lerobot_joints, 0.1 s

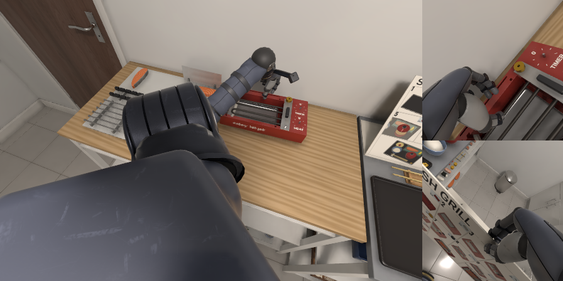R joints -4 124 7 125 93 -68 85, 416 -375 334, -16 14 -98, 73 -65 -21, 0, tips 16 39 124, 21 54 125, 5 50 126, -13 47 122, -27 50 109. L joints 5 34 27 99 21 -81 14, 473 564 111, 0 0 -100, -83 -56 0, 33, tips 15 -23 124, 24 -71 125, 6 -71 125, -10 -40 66, -22 -40 59. Torso joints 797. Base. Head 73 56. Camera 71 68 646, 17 53 -83, 95 -30 0
{"right_j1.pos": -4.4, "right_j2.pos": 124.1, "right_j3.pos": 6.8, "right_j4.pos": 125.3, "right_j5.pos": 93.3, "right_j6.pos": -68.1, "right_j7.pos": 84.9, "right_grip.pos": 0, "right_thumb_x.pos": 15.6, "right_thumb_y.pos": 39.3, "right_thumb_z.pos": 124.5, "right_index_x.pos": 21.4, "right_index_y.pos": 54.2, "right_index_z.pos": 125.2, "right_middle_x.pos": 4.5, "right_middle_y.pos": 50.4, "right_middle_z.pos": 126.3, "right_ring_x.pos": -12.5, "right_ring_y.pos": 46.9, "right_ring_z.pos": 121.8, "right_little_x.pos": -27.5, "right_little_y.pos": 49.6, "right_little_z.pos": 108.7, "left_j1.pos": 5.2, "left_j2.pos": 34.0, "left_j3.pos": 26.9, "left_j4.pos": 98.6, "left_j5.pos": 21.5, "left_j6.pos": -81.0, "left_j7.pos": 13.7, "left_grip.pos": 34, "left_thumb_x.pos": 15.1, "left_thumb_y.pos": -22.9, "left_thumb_z.pos": 124.1, "left_index_x.pos": 23.6, "left_index_y.pos": -70.5, "left_index_z.pos": 125.4, "left_middle_x.pos": 5.9, "left_middle_y.pos": -70.8, "left_middle_z.pos": 124.8, "left_ring_x.pos": -10.1, "left_ring_y.pos": -40.4, "left_ring_z.pos": 66.3, "left_little_x.pos": -21.7, "left_little_y.pos": -39.5, "left_little_z.pos": 59.4, "t1.pos": 796.5, "forward.pos": 0.0, "left.pos": 0.0, "turn_left.pos": 0.0, "pan.pos": 72.5, "tilt.pos": 56.0}

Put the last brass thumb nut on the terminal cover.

{"right_j1.pos": -4.2, "right_j2.pos": 124.1, "right_j3.pos": 6.8, "right_j4.pos": 125.4, "right_j5.pos": 93.3, "right_j6.pos": -68.2, "right_j7.pos": 84.9, "right_grip.pos": 0, "right_thumb_x.pos": 14.6, "right_thumb_y.pos": 54.1, "right_thumb_z.pos": 119.1, "right_index_x.pos": 20.2, "right_index_y.pos": 45.9, "right_index_z.pos": 122.1, "right_middle_x.pos": 4.7, "right_middle_y.pos": 45.1, "right_middle_z.pos": 123.7, "right_ring_x.pos": -12.2, "right_ring_y.pos": 45.3, "right_ring_z.pos": 120.8, "right_little_x.pos": -27.5, "right_little_y.pos": 49.5, "right_little_z.pos": 108.6, "left_j1.pos": -3.2, "left_j2.pos": 32.6, "left_j3.pos": 34.6, "left_j4.pos": 104.1, "left_j5.pos": 22.7, "left_j6.pos": -81.4, "left_j7.pos": 13.9, "left_grip.pos": 34, "left_thumb_x.pos": 15.0, "left_thumb_y.pos": -23.2, "left_thumb_z.pos": 124.1, "left_index_x.pos": 23.5, "left_index_y.pos": -70.4, "left_index_z.pos": 125.4, "left_middle_x.pos": 5.6, "left_middle_y.pos": -71.1, "left_middle_z.pos": 124.8, "left_ring_x.pos": -10.1, "left_ring_y.pos": -40.5, "left_ring_z.pos": 65.8, "left_little_x.pos": -21.4, "left_little_y.pos": -39.5, "left_little_z.pos": 59.5, "t1.pos": 796.6, "forward.pos": 0.0, "left.pos": 0.0, "turn_left.pos": 0.0, "pan.pos": 72.5, "tilt.pos": 56.0}
